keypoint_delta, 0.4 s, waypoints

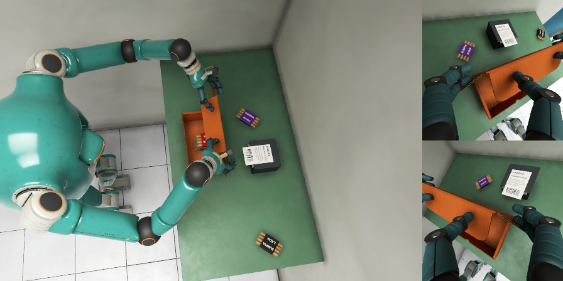R 100 1095 360, 39 75 54, 56 27 -78, 69, tips 0 -43 145, 12 42 147, -12 45 146. L 69 1096 571, 53 75 -39, -31 -25 -92, 72, tips 0 45 145, 12 -42 147, -12 -46 146. Base. Camera 2116, 5 94 35, 100 -5 0

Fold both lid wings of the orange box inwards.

R485523490543479486484470556t500522497i500482498m500480498 L482525505539479530500469438t500475496i500519498m500522498 B500500500
